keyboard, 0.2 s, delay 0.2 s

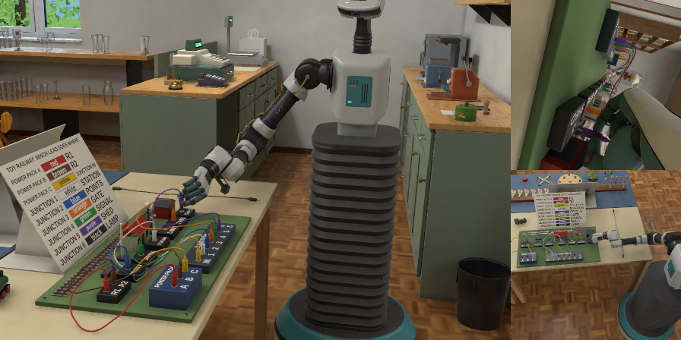R -224 594 1774, -82 45 -37, 41 0 -91, 1, tips 18 35 106, 19 56 108, 7 46 62, -10 43 55, -22 42 51. Base. Camera 1416, 1 26 96, 100 -2 0

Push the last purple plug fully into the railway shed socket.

> f3 w1 x1 thumb 1 2 -1 index 1 -2 -2 middle 0 -1 1
